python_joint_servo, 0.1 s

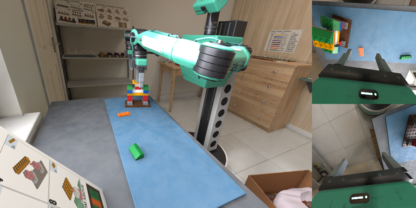R joints 100 67 -90 123 -82 96 -113, 463 -320 192, 0 -1 -100, 18 98 -1, 110. L joints 92 31 -83 107 94 -97 68, 533 88 189, 0 0 -100, 15 99 0, 76. Torso joints 513. Base. Camera 776 788 401, -40 -82 -40, -91 42 6
right.servo_j([1.742, 1.176, -1.566, 2.154, -1.436, 1.681, -1.973])
right.gripper.move(0.110)
left.servo_j([1.609, 0.545, -1.441, 1.866, 1.645, -1.698, 1.181])
left.gripper.move(0.076)
torso.move(0.513)
base.move(0.000, 0.000, 0.000)

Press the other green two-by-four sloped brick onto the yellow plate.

right.servo_j([1.743, 1.176, -1.566, 2.154, -1.436, 1.682, -1.973])
left.servo_j([1.570, 0.658, -1.448, 1.862, 1.606, -1.683, 1.113])
